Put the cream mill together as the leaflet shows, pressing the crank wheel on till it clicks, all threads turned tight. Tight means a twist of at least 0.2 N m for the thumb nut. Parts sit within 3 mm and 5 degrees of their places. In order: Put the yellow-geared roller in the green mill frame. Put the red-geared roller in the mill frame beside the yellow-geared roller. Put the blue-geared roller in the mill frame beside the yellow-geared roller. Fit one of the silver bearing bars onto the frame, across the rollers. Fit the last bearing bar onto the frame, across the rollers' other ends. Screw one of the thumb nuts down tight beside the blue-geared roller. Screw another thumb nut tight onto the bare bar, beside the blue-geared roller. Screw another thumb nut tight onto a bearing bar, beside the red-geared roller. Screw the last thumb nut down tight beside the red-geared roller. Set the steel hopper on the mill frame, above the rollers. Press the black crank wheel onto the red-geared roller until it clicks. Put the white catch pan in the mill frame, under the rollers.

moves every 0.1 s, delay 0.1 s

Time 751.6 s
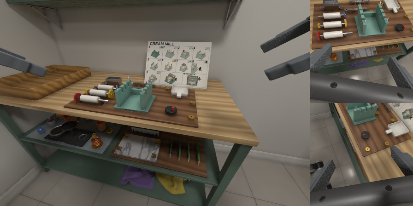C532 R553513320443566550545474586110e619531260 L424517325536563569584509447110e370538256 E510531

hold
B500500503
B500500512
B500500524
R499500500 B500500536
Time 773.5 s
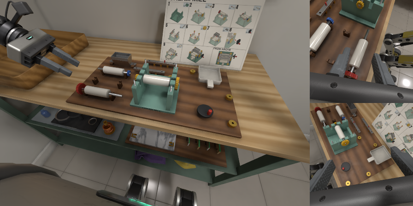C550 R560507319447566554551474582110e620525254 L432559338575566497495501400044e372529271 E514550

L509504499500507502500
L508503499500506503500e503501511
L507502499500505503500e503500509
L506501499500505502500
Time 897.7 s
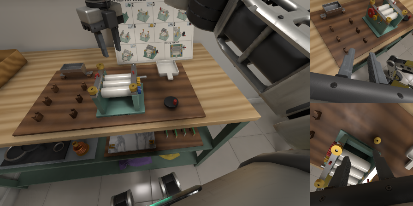C550 R459553355500600500547500588044e523511324 L394534284545564563582500442026e377534187 E481550

R507501505500458500500
R507501504500457500500
R508501505500457500500
R508501505500457500500
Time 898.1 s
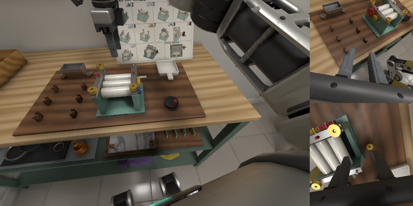C550 R462553357500600500484500599044e526512325 L394534284545564563582500442026e377534187 E481550

R507501504500457500500
R507501505500458500500
R507502505500458500500
R507504505500458500500
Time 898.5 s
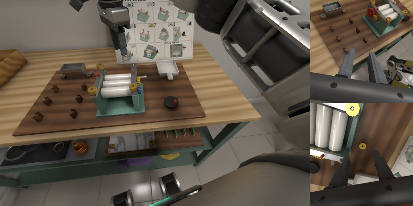C550 R466554360500600500427500569044e528513326 L394534284545564563582500442026e377534187 E481550

R507508505500458500500
R507512505500460500500
R506521504500466500500
R504531502500473500500
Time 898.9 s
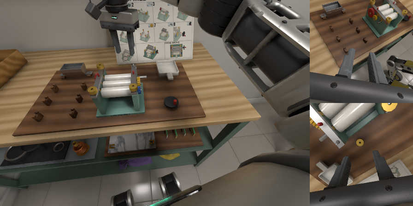C550 R469560362500600499400500508044e531517327 L394534284545564563582500442026e377534187 E481550

R503540502500482500500
R502543501500489500500
R501535501500494500500
R501522501501497500500
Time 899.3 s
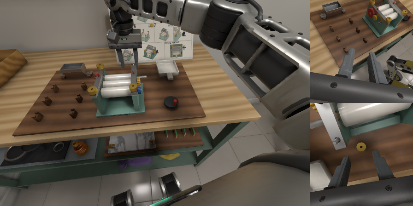C550 R470576362500600499401500489044e533525329 L394534284544564563582500442026e377534187 E481550

R500510500
hold
hold
R500500500
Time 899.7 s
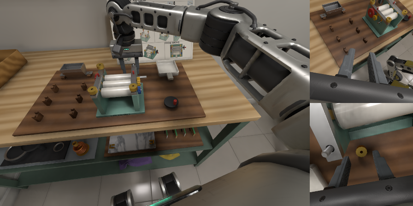C550 R470580363500600500401500487044e534527329 L394534284544564563582500442026e377534187 E481550

R500501500
R500505500
R500511499499499500500
R500516499
R499517500
